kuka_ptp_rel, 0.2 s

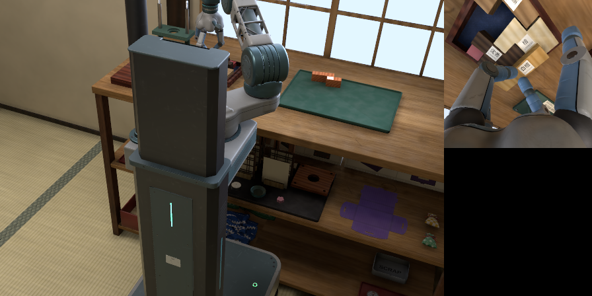R joints 35 -76 57 50 -1 72 -44, 593 251 860, 1 1 -100, 7 100 2, 8, tips 0 -14 156, 99 0 155, 0 13 156, -101 0 155. Torso joints 544. Base. Camera -1109 -482 1737, 75 29 -59, 38 -92 3

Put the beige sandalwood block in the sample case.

PTP_REL {A1 0.19, A2 -0.29, A3 0.33, A4 0.31, A5 0.03, A6 -0.65, A7 0.06}
GRIP(0.0)
